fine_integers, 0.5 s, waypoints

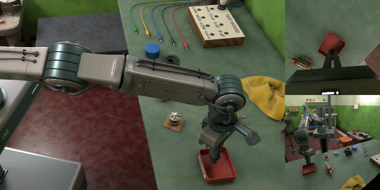R 784 -16 77, 7 1 -100, -52 -85 -4, 8. Camera 684 -536 809, -14 67 -73, 98 22 2
78380,-1576,7724,-30011,8416,-962,759

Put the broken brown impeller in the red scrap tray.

78095,-1694,5478,-30004,8416,-964,0
